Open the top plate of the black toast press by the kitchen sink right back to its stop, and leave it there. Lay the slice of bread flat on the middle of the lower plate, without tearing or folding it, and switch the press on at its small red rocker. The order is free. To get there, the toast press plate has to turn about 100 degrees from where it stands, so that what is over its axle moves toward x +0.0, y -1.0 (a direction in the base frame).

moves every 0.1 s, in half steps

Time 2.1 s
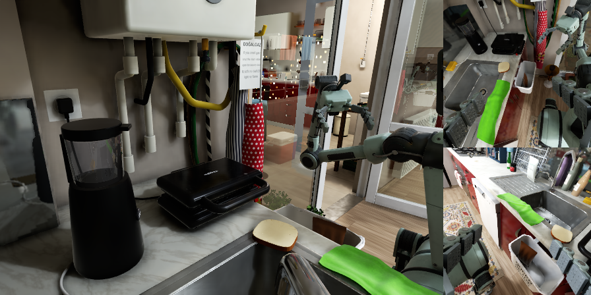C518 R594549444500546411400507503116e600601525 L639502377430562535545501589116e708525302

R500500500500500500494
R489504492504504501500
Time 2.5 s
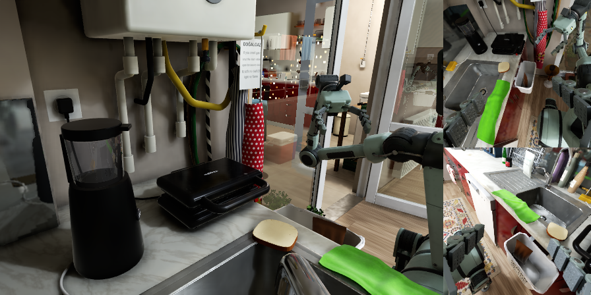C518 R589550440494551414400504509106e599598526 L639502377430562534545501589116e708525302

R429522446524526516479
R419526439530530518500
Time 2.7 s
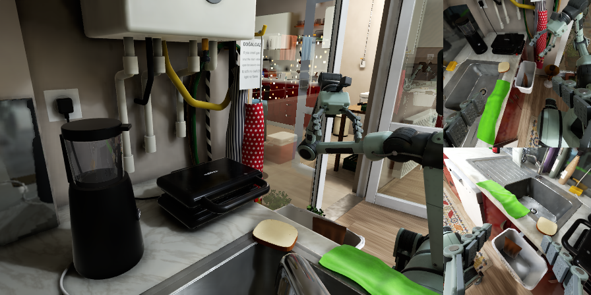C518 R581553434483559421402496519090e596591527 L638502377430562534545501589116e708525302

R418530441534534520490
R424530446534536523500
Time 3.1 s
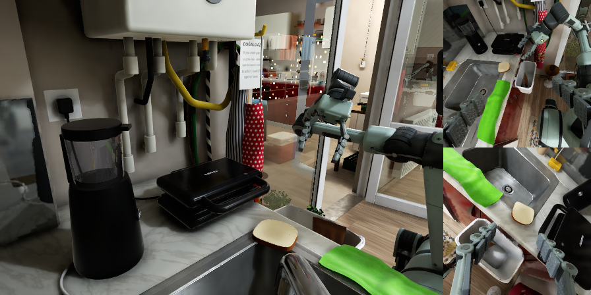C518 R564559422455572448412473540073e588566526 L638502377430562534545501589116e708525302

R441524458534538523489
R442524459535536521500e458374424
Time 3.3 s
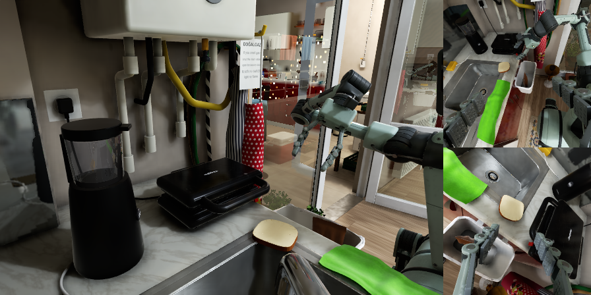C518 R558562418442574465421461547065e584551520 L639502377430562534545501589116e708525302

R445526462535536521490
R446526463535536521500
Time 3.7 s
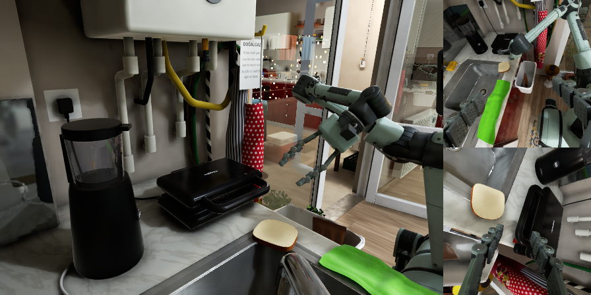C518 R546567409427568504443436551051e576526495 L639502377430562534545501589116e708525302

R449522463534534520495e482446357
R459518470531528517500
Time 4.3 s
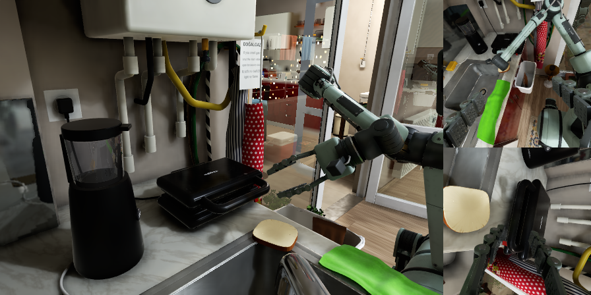C518 R538571403423556532461420546048e574518466 L638502377430562534545501589116e708525302

hold
R497502500
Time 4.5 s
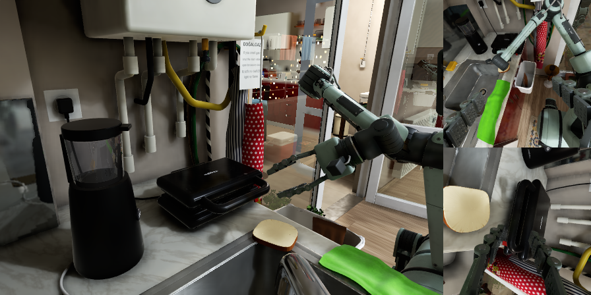C518 R538571403423556532461420546048e574518466 L639502377430562534545501589116e708525302

R483516506
R467530513
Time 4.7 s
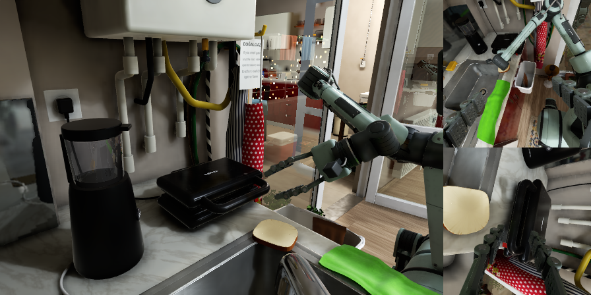C518 R535574404423556532461420546048e573518466 L639502377430562535545501589116e708525302

R456540518
R449544520e484530518
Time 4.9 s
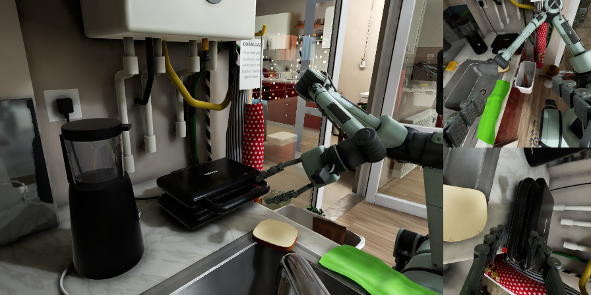C518 R530578406423556532461420546048e572521468 L638502377430562535545501589116e708525302

R452540520e484530518
R460532517
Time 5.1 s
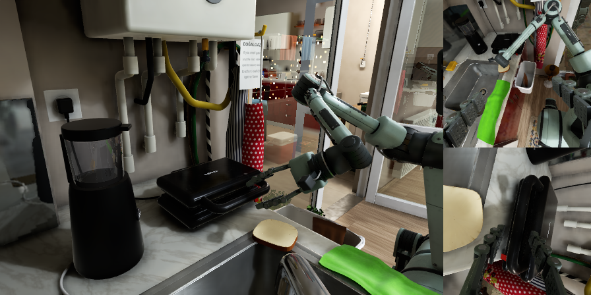C518 R525582408423556532461420546048e570524470 L638502377430562534545501589116e708525302

R470522513
R480514508
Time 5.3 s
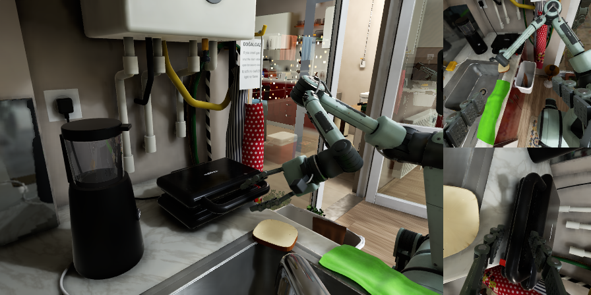C518 R522585409423556532461420546048e570526471 L638502377430562534545501589116e708525302

R490508504
hold
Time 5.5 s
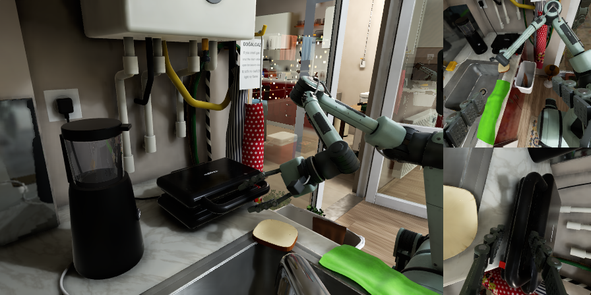C518 R521585410423556532461420546048e569526472 L638502377430562535545501589116e708525302

hold
R500498500500500500471
hold
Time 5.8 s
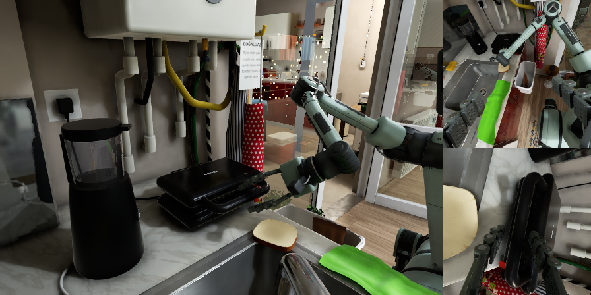C518 R521585410423556532461420546048e569526472 L638502377430562535545501589116e708525302

hold
hold
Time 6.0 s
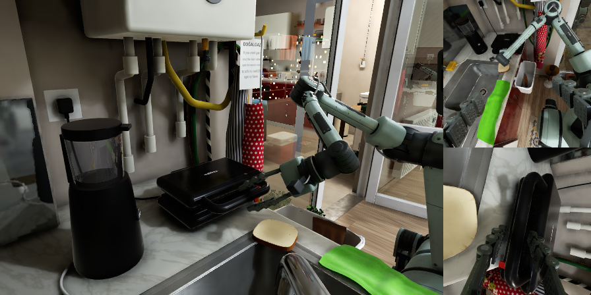C518 R521585410423556532461420546038e569526472 L638502377430562535545501589116e708525302

hold
hold
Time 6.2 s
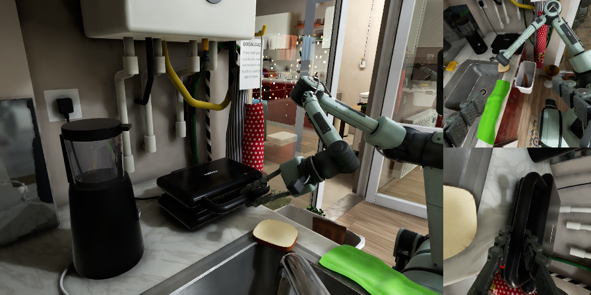C518 R521585410423556532461420546021e569526472 L638502377430562535545501589116e708525302

hold
hold
R499480501501500501496
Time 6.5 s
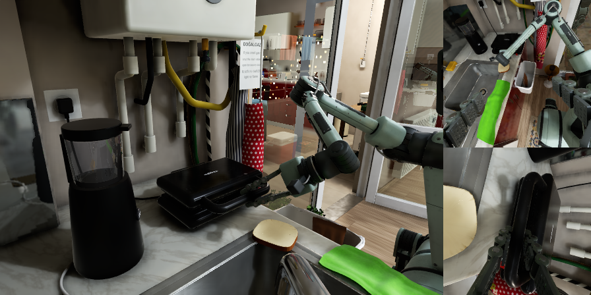C518 R521585410423556532461420546021e569526472 L638502377430562534545501589116e708525302

R497454503504500504500
R492422511507500507500e514478511
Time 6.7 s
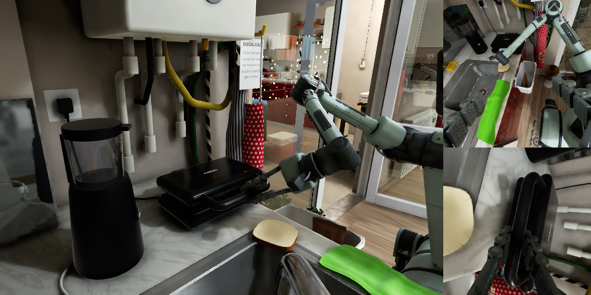C518 R521581410423555532461419544021e570524472 L638502377430562535545501589116e708525302

R486406517508500508500e517476517
R476402527510502510500e520474520
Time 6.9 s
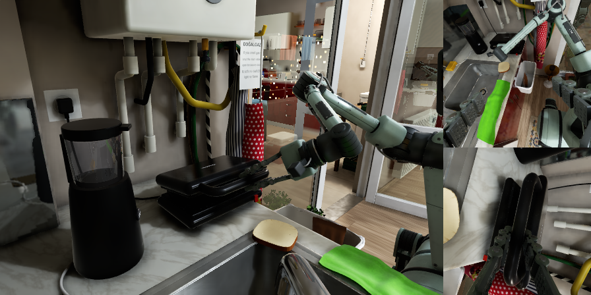C518 R520571411422553533463417542021e572522474 L638502377430562535545501589116e708525302

R470402535513502513500e521474524
R463406542513500513500e520480531
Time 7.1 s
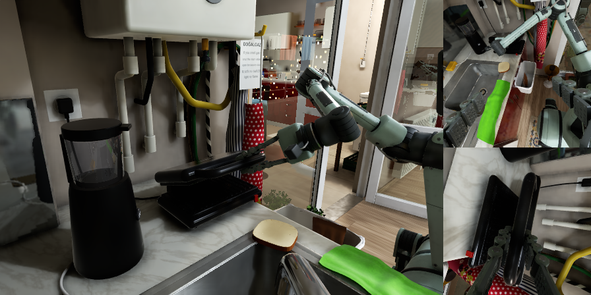C518 R517561415420548536466414539021e574519477 L639502377430562535545501589116e707525302

R458410548511500511500e520484534
R455416554511500511500e517490534
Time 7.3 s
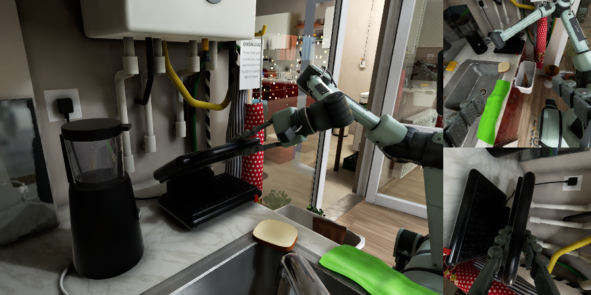C518 R512551420418544537469412535021e577517481 L639502377430562535545501589116e708525302

R450422558510500510500e514496537
R446430562511502511500e513500535
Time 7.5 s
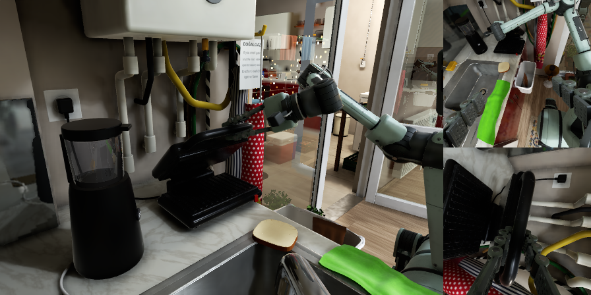C518 R507543426417540539471410532021e578517485 L638502377430562535545501589116e708525302

R443438565511502511500e510504535
R441448568511500511500e508510537
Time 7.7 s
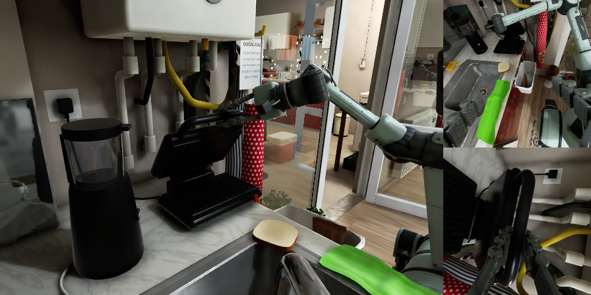C518 R502537431416536540474408529021e579518489 L639502377430562535545501589116e708525302

R439456572511500511500e507514538
R438466573511500511500e504520535
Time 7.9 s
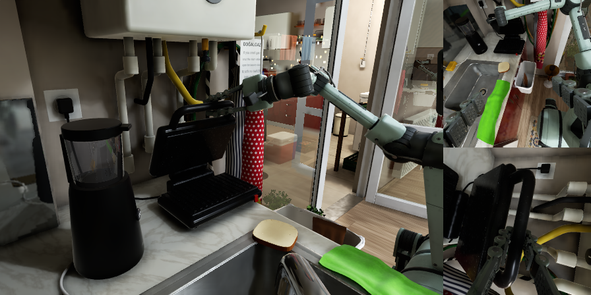C518 R494531441414531541478406525021e580519494 L638502377430562535545501589116e708525302

R436474575511502511500e501524533
R441484571510502510507
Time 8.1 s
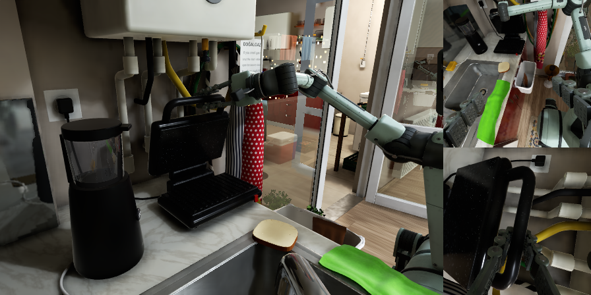C518 R486528450413526543482404521021e580522498 L638502377430562535545501589116e708525302

R448492564508500508506
R459498549507500507500
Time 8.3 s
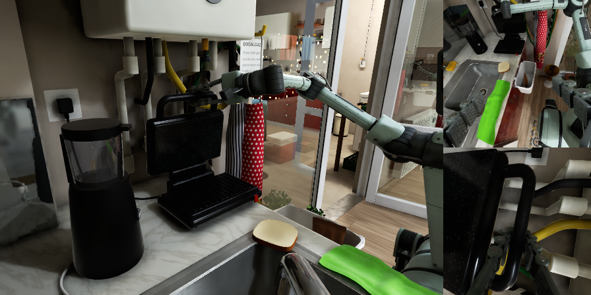C518 R480527457413522543484403518020e581525501 L638502377430562535545501589116e708525302

R469502540506502506500
R473504533506502506500
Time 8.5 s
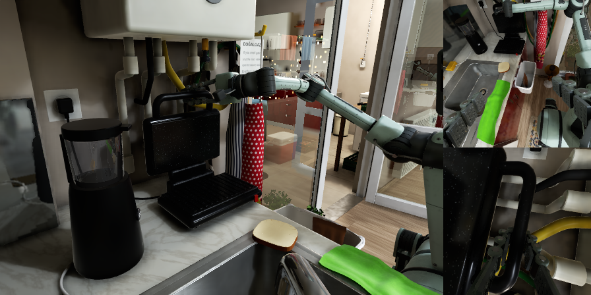C518 R476527461412520544486402516020e581526502 L638502377430562535545501589116e708525302

R477506528504500504500
R484508521
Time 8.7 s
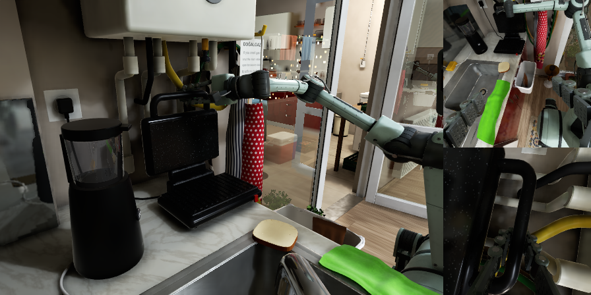C518 R474528464412517544488402514019e581527503 L639502377430562535545501589116e708525302

R484508521500502500521
hold
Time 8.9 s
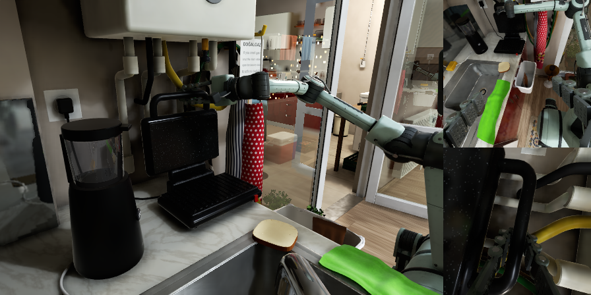C518 R473528464411516544489401512018e581528504 L639502376429562535545501589116e708525302

hold
hold
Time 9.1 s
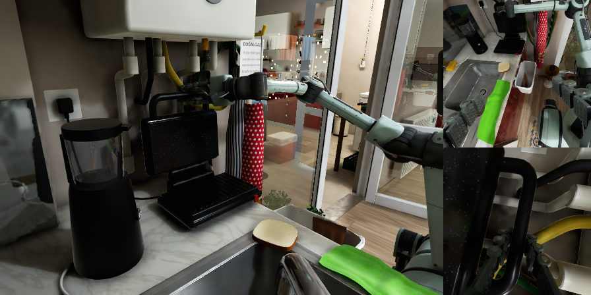C518 R472528466412516544489401513026e581528504 L638502377430562535545501589116e708525302

hold
hold
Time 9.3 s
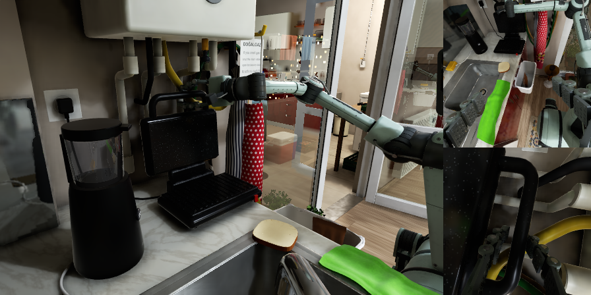C518 R472528466412516544488402513038e581528504 L638502377430562535545501589116e708525302

hold
hold
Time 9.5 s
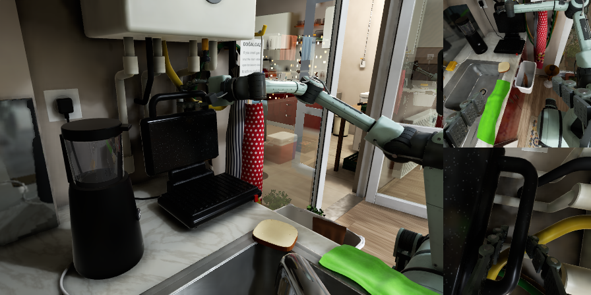C518 R472528466412516544488402513039e581528504 L638502377430562535545501589116e708525302

R514500489
R530496470e499494490
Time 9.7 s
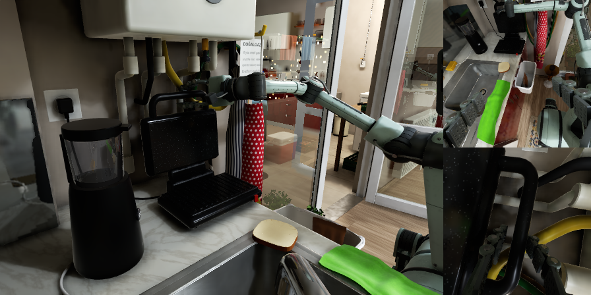C518 R472529466412517545488402513039e581528503 L638502377430562535545501589116e708525302

R544490448
R551492435500500500497
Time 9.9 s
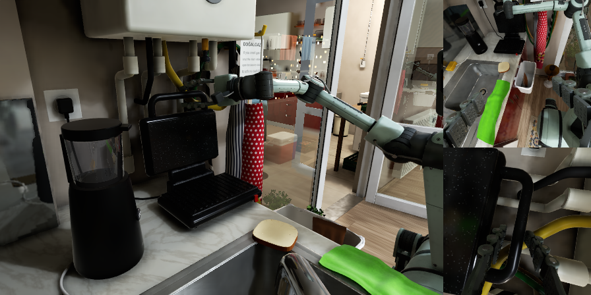C518 R477527460412517545488402514041e580526502 L639502377430562534545501589116e707525302

R559498424500498497500
R565508418499496493494
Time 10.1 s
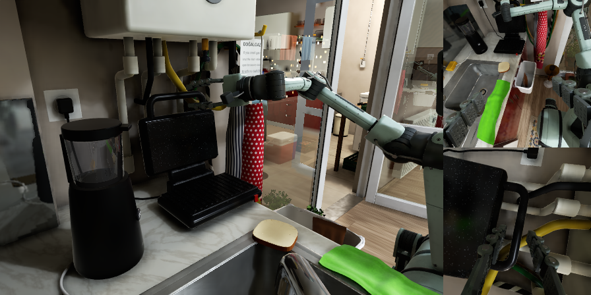C518 R482527454412516544488402513042e581523498 L638502377430562534545501589116e707525302

R567526417497494486500e496478467
R567544419497490480493e493488473
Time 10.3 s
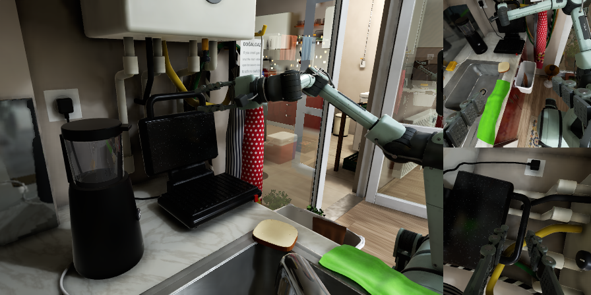C518 R491529443412521542483402514036e581520495 L639502377430562534545501589116e707525302

R564556422497488477500e496488476
R564558425497486477495e496490473
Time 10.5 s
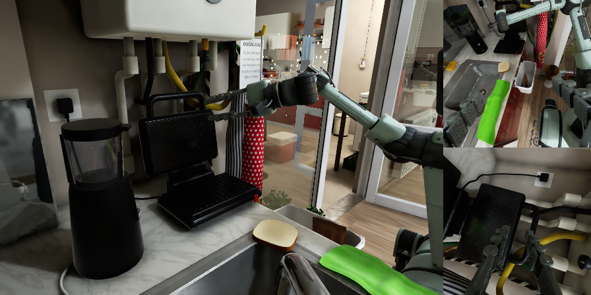C518 R498535435412529537475404514031e580519492 L638502377430562534545501589116e708525302

R565558424497486477500e494492472
R564560425497486477495
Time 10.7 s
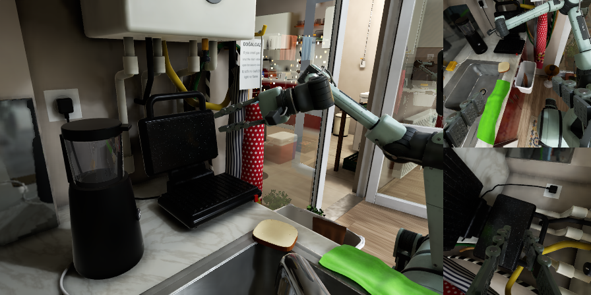C518 R505541426412536532467407513026e579518489 L639502377430562534545501589116e707525302

R564560425494484477500
R564560425494484477495
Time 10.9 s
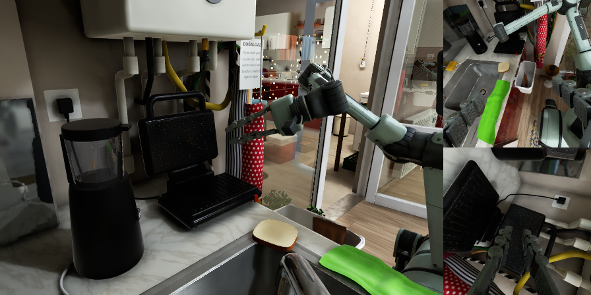C518 R511546420413541528461409512021e579517486 L638502377430562534545501589116e707525302

R565560427496484479500e489496463
R567562425497484477495e487500462
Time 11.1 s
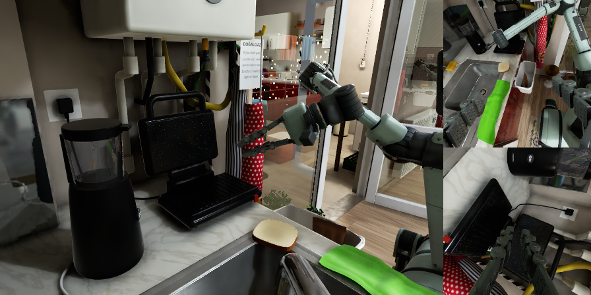C518 R520554410416550521451413511016e578516481 L639502377430562534545501589116e707525302

R561562428496484479500e489500460
R557564432496484479500e489504463
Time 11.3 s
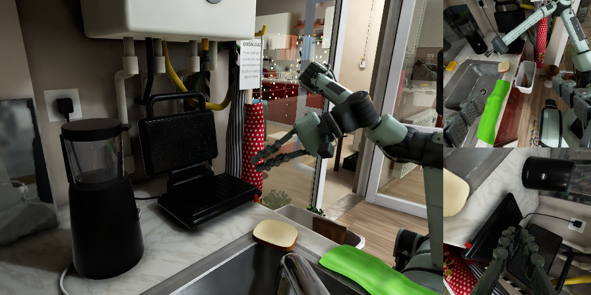C518 R527561402419557516444418508011e577516477 L638502377430562534545501589116e708525302

R547572445494484480500e486512475
R535582459496484482497e483522483
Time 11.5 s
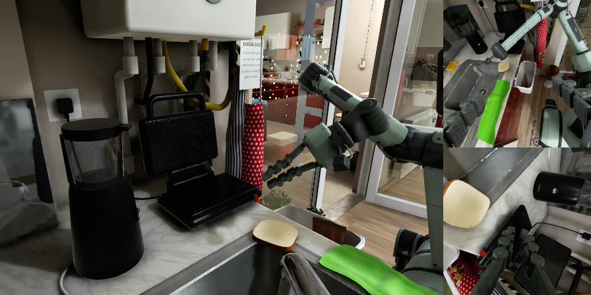C518 R531566397422561511439421507011e575517473 L639502377430562534545501589116e708525302

R518580479497488486500e482528496
R504570496497492489500
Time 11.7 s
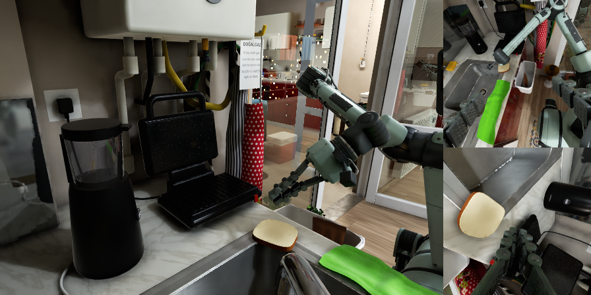C518 R534577393426567506433425504005e573520472 L638502377430562534545501589116e708525302

R500552503497494492500
R499532501
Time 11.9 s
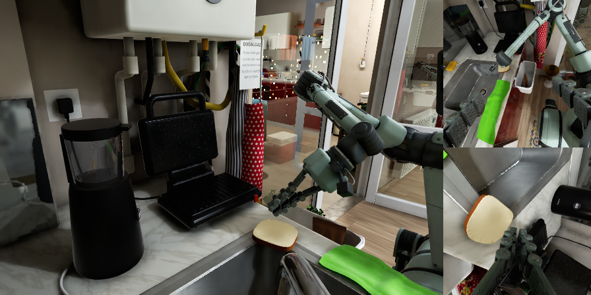C518 R534583393428569504431428503005e572522473 L638502377430562534545501589116e708525302

R500516500499498499500
hold
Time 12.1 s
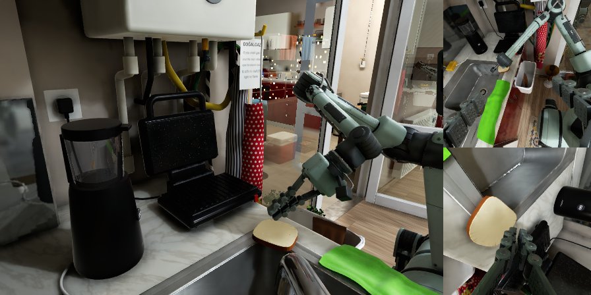C518 R534585393428569503431428503005e572523473 L639502377430562535545501589116e708525302

hold
hold
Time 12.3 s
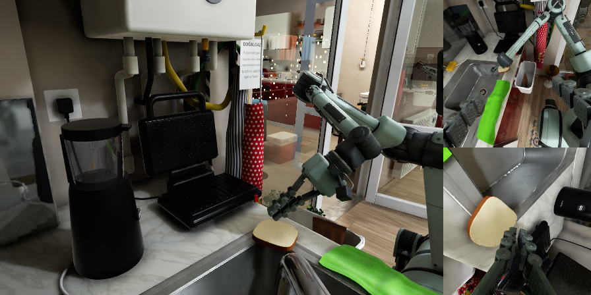C518 R534585393428569502431428503005e572523474 L638502377430562535545501589116e708525302

R500516500
R500534500
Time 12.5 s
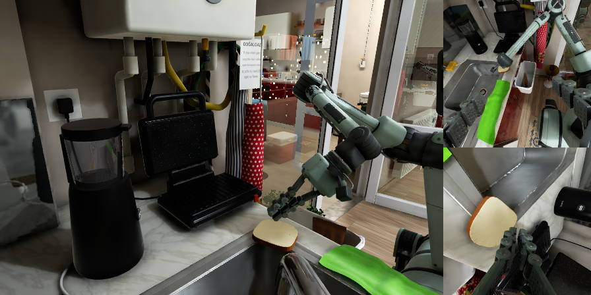C518 R534587393428569502431428503005e571523473 L639502377430562535545501589116e708525302

R500544500
R496542499
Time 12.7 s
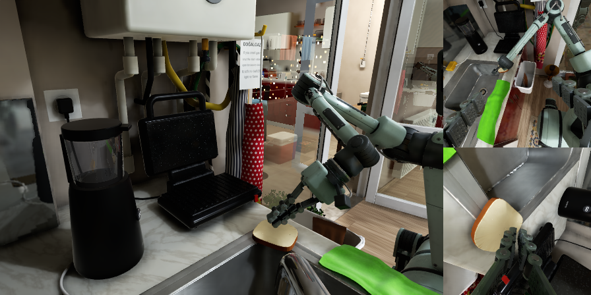C518 R534591393428569503431428503005e571524472 L638502377430562534545501589116e707525302

R486526500
R477510500e493514504
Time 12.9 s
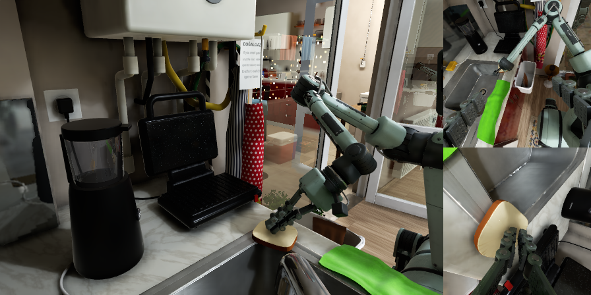C518 R533595393428569503431428503005e570525472 L638502377430562534545501589116e707525302

R472504500
R467500499
